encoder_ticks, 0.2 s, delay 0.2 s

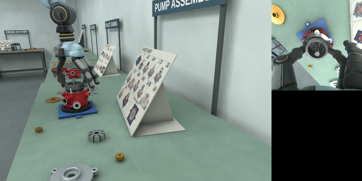R joints 10 22 -12 125 9 32 9, 550 -174 131, 3 -1 -100, 80 -59 3, 71, tips 0 -48 176, 30 94 176, 0 46 178, -30 96 176. Torso joints 528. Base. Camera 438 -1063 338, 40 87 -28, 90 -42 -2
2158,2293,1916,3473,2145,2414,2148,71,0,-48,176,30,94,176,0,46,178,-30,96,176,528,0,0,2048

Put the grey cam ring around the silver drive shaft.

2154,2300,1916,3480,2144,2395,2152,56,0,-40,174,30,94,176,0,33,176,-30,96,176,528,0,0,2048
